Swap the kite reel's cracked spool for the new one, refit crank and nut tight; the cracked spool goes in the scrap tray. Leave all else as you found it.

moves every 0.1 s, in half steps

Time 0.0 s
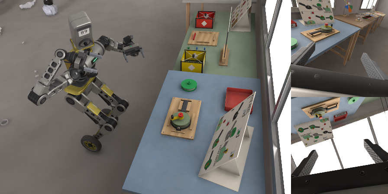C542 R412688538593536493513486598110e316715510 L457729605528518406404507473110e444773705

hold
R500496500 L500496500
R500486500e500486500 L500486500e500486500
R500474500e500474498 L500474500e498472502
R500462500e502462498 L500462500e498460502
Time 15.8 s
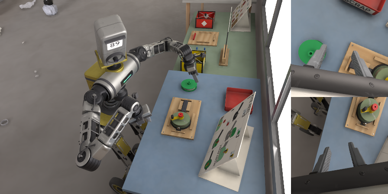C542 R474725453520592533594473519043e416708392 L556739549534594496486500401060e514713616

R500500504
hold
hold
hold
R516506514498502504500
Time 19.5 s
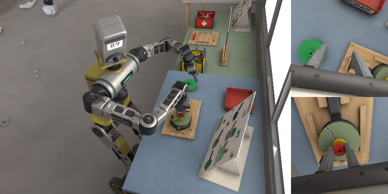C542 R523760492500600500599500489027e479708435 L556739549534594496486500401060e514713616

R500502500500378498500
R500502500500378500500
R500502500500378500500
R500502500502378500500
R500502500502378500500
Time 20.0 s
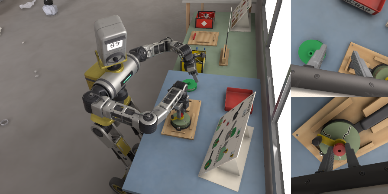C542 R523760492500600500554500584027e479705434 L556739550534594496486500401060e514713616

R500500500500378500500
R500500500500378500500
R500500500502378500500
R500502500502378500500
R500502500500378500500
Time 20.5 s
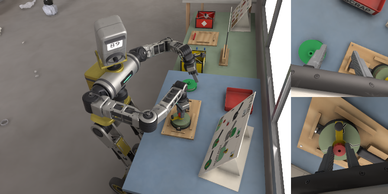C542 R523760492500600500448500585027e480702434 L556739550534594496486500401060e514713616

R500502500502378500500
R500502500502378500500
R500500500500378500500
R500500500500378500500
R500502500500378500500
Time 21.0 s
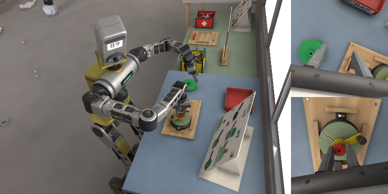C542 R523760492500600500400500491027e480700434 L556739549534594496486500401060e514713616

R500502500500378500500
R500502500500378502500
R500502500500380502500
R500502500500380500500
R500500500500378500500
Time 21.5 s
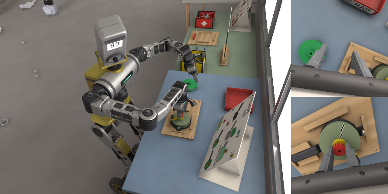C542 R523759492500600500464500407027e480699434 L556739549534594496486500401060e514713616

R500500500500378500500
R500500500500378500500
R500500500500378500500
R500502500500386500510
R500502500500428500500
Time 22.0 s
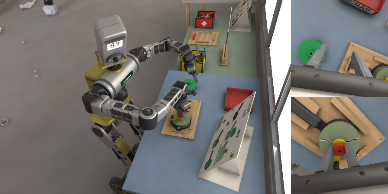C542 R523759492500600500563500423027e480698434 L556739549534594496486500401060e514713616

R500502500500472500500
hold
hold
hold
R500500500500510500500
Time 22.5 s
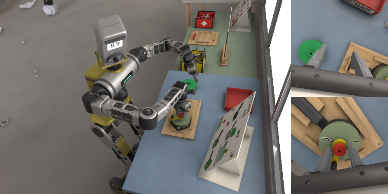C542 R523760492500600500567500426037e480698434 L556739549534594496486500401060e514713616

R500498500500550500500
R500500500500594500500
R500500500500616500500
R500500500500622500500
R500500500500622500500
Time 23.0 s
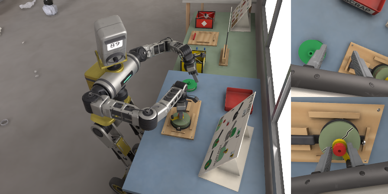C542 R523760492500600500483500401037e480698434 L556739549534594496486500401060e514713616

R500500500500622500500
R500500500500622500500
R500500500500622500500
R500500500500622500500
R500500500500622500500
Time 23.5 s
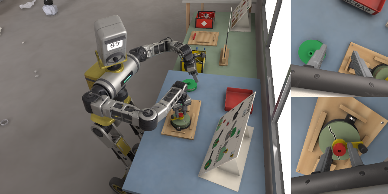C542 R523760492500600500404500472037e480699434 L556739549534594496486500401060e514713616

R500500500500620500500e498514500
R500500500500620500500
R500500500500622500500
R500500500500622500500
R500500500500622500500
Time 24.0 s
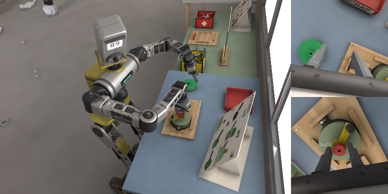C542 R523760492500600500424500565037e480702434 L556739549534594496486500401060e514713616

R500500500500622500500
R500500500500622500500
R500500500500622500500
R500500500500620500500
R500500500500620500500
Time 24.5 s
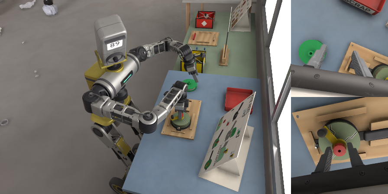C542 R523760492500600500525500597037e479704434 L556739549534594496486500401060e514713616

R500500500500622500500
R500500500500622502500
R500500500500622502500
R500500500500614500463
R500500500500572500500
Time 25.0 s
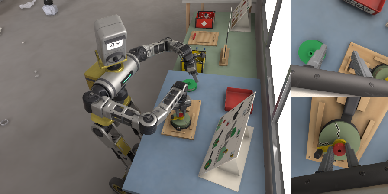C542 R523759492500600500599500515027e479706434 L556739549534594496486500401060e514713616

R500502500500526500500
hold
R500500500500492500500
R500500500500450500500
R500500500500406500500
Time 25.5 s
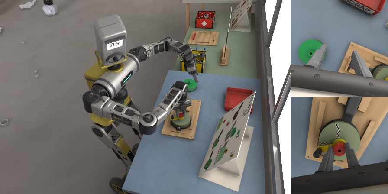C542 R523759492500600500594500534027e479706434 L556739549534594496486500401060e514713616

R500500500500384500500
R500500500500378500500
R500500500500378500500
R500500500500378500500
R500500500500378500500
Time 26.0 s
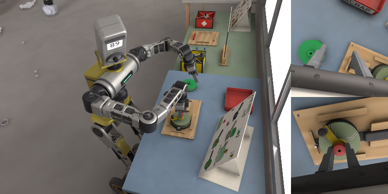C542 R523759492500600500512500599027e479703434 L556739549534594496486500401060e514713616

R500500500500378500500
R500500500500378500500
R500500500500378500500
R500500500500378500500
R500500500502378500500
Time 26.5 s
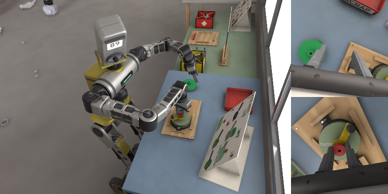C542 R523759492500600500416500554027e480701434 L556739549534594496486500401060e514713616

R500500500502378500500
R500500500500380500500
R500500500500380500500
R500500500502378500500
R500500500502378500500
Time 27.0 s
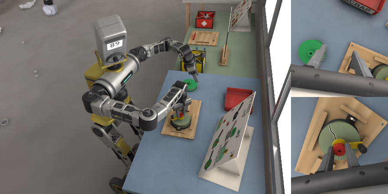C542 R523759492500600500414500449027e480699434 L556739549534594496486500401060e514713616

R500500500500378500500
R500500500500378500500
R500500500500378500500
R500500500500378500500
R500500500500378500500
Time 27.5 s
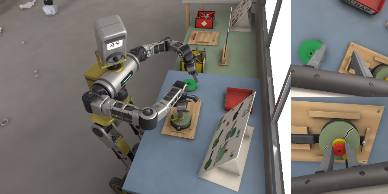C542 R523759492500600500508500400027e480698434 L556739549534594496486500401060e514713616

R500500500500378500500
R500500500500386500500
R500500500500428500500
hold
R500500500500496500500
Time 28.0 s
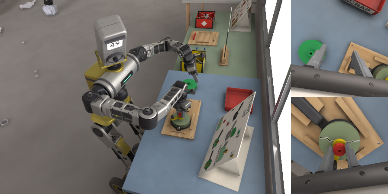C542 R523759492500600500567500426027e480697434 L556739549534594496486500401060e514713616

hold
R500500500500500500510
hold
hold
hold
R500500500500508500500
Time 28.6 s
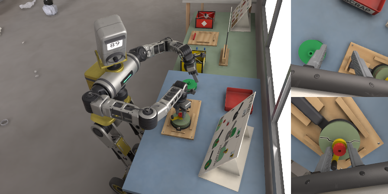C542 R523759492500600500567500426037e480697434 L556739549534594496486500401060e514713616

R500500500500548500500
R500502500500594500500
R500502500500618500500
R500500500500622500500
R500498500500622500500
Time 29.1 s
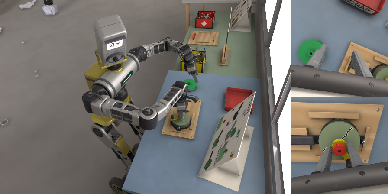C542 R523759492500600500483500401037e480698434 L556739549534594496486500401060e514713616

R500500500500620500500
R500500500500620500500
R500500500500622500500
R500500500500622500500
R500500500500622500500e498516500
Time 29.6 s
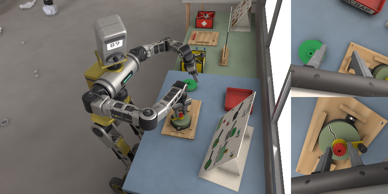C542 R523759492500600500404500471037e480699434 L556739549534594496486500401060e514713616

R500500500500622500500
R500500500500622500500
R500500500500622500500
R500500500500622500500
R500500500500620500500
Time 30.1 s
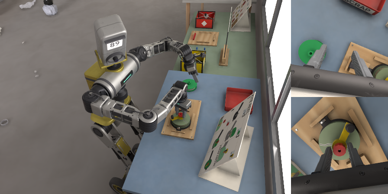C542 R523759492500600500432500574037e479702434 L556739549534594496486500401060e514712616

R500500500500620500500
R500500500500622500500
R500500500498622500500
R500500500498622500500
R500500500500622500500
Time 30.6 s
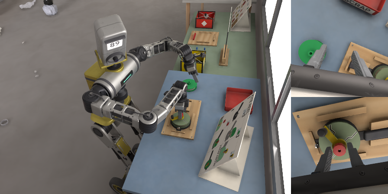C542 R523759492500600500526500597037e479704434 L556739550534594496486500401060e514712616

R498500500500622500500
R498500500500620500500
R500500502500620500500
R502500500500614500463
R500502500500572500500
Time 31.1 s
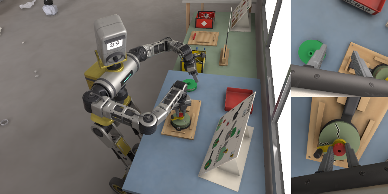C542 R523759492500600500599500515027e479706434 L556739549534594496486500401060e514712616

R500502500500528500500
hold
R500502500500492500500
R500502500500450500500
R500502500500404500500
